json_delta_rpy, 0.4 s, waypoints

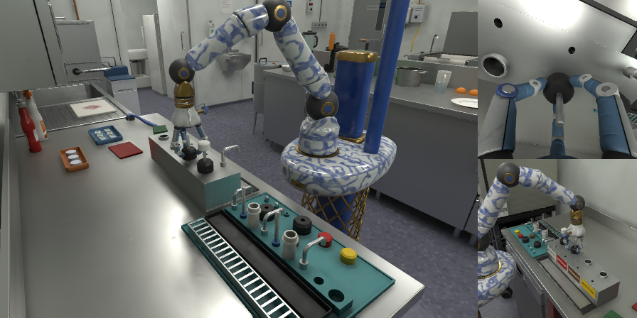R 466 -240 1030, 0 0 -100, 38 93 0, 43, tips 0 -27 146, 28 14 146, -25 16 146. Base. Camera 993 511 1429, -64 -63 -43, -70 72 -1

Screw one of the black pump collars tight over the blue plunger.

{"arm": {"position": {"x": 1.5, "y": 0.4, "z": -0.3}, "rotation": {"roll": 0.5, "pitch": 0.2, "yaw": -47.4}, "grip": 0.20, "thumb": {"thumb_x": 0.0, "thumb_y": 14.8, "thumb_z": -6.4}, "index": {"index_x": -24.0, "index_y": -9.0, "index_z": -10.0}, "middle": {"middle_x": 19.0, "middle_y": -13.0, "middle_z": -9.0}}, "base": {"forward": 0.1, "left": 0.0, "turn_left": 0.0}}
